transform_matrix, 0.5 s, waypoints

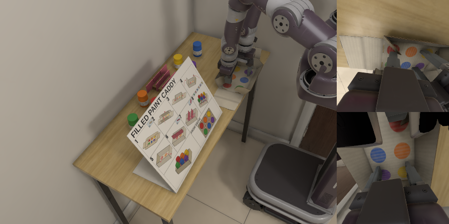R 409 -82 15, -1 11 -99, 100 7 0, 67. L 426 27 37, 2 -12 -99, 5 -99 12, 0. Base. Camera 60 952 969, 41 -51 -75, -84 -53 -10
right matrix: -0.064 0.998 -0.009 0.409 0.991 0.065 0.114 -0.082 0.114 -0.002 -0.993 0.015; gripper: 0.067
left matrix: 0.998 0.053 0.015 0.426 0.054 -0.991 -0.123 0.027 0.009 0.124 -0.992 0.037; gripper: 0.000
base: 0.000 0.000 0.000

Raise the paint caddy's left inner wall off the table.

right matrix: -0.062 0.998 -0.020 0.408 0.991 0.064 0.119 -0.082 0.120 -0.012 -0.993 0.007; gripper: 0.068
left matrix: 0.999 0.049 -0.021 0.406 0.047 -0.994 -0.100 0.049 -0.026 0.099 -0.995 0.075
